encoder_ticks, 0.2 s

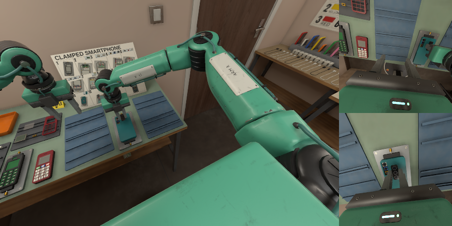R joints 98 14 -109 86 -81 74 -110, 605 0 56, 0 0 -100, -1 -100 0, 18. L joints 95 39 -84 103 -84 98 -116, 575 169 193, 0 0 -100, 0 -100 0, 58. Torso joints 581. Base. Camera 127 -33 549, 59 -29 -75, -44 -90 0
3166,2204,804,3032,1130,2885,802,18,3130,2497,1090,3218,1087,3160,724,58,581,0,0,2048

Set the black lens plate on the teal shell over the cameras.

3146,2160,812,2982,1124,2885,802,12,3128,2497,1089,3219,1086,3158,725,58,582,0,0,2048
